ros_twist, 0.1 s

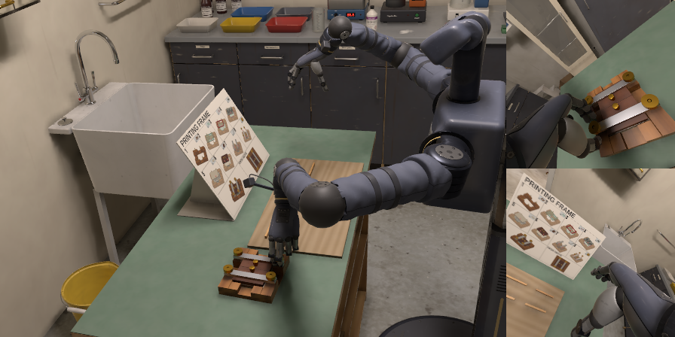R 537 -247 293, 0 0 -100, 100 0 0, 96, tips 15 -12 123, 21 106 124, 4 106 125, -13 107 122, -28 104 102. L 444 333 57, 0 0 -100, 18 -98 0, 33, tips 15 -23 124, 24 -70 125, 6 -71 126, -10 -41 66, -21 -40 59. Base. Camera 15 1370 966, 37 -79 -50, -92 -38 -8

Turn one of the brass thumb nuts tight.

right_twist: {linear: {x: 0.000, y: 0.000, z: 0.000}, angular: {x: 0.00, y: 0.00, z: 0.00}}
right_gripper: {position: 0.096}
right_thumb: {thumb_x: 0.000, thumb_y: 0.000, thumb_z: 0.000}
right_index: {index_x: 0.000, index_y: 0.000, index_z: 0.000}
right_middle: {middle_x: 0.000, middle_y: 0.000, middle_z: 0.000}
right_ring: {ring_x: 0.000, ring_y: 0.000, ring_z: 0.000}
right_little: {little_x: 0.000, little_y: 0.000, little_z: 0.000}
left_twist: {linear: {x: 0.000, y: 0.000, z: 0.000}, angular: {x: 0.00, y: 0.00, z: 0.00}}
left_gripper: {position: 0.023}
left_thumb: {thumb_x: 0.000, thumb_y: -0.020, thumb_z: 0.000}
left_index: {index_x: 0.000, index_y: 0.010, index_z: 0.000}
left_middle: {middle_x: 0.000, middle_y: 0.020, middle_z: 0.000}
left_ring: {ring_x: 0.000, ring_y: 0.000, ring_z: 0.000}
left_little: {little_x: 0.000, little_y: 0.000, little_z: 0.000}
cmd_vel: {linear: {x: 0.000, y: 0.000}, angular: {z: 0.00}}
